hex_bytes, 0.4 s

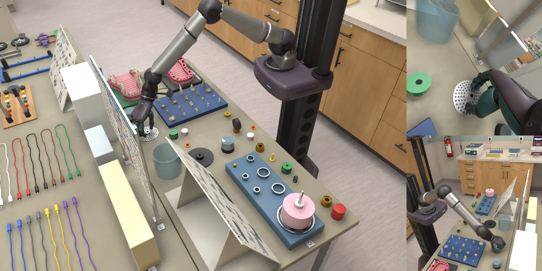R -288 901 1029, 0 100 0, -51 0 -86, 41, tips 15 19 124, 23 74 125, 6 75 125, -10 40 66, -21 39 60. Base. Camera 923, -3 67 74, 100 5 0

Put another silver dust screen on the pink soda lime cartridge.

7F97F9828800800800B148008518078007C08008007B1800800800800800800800800800800
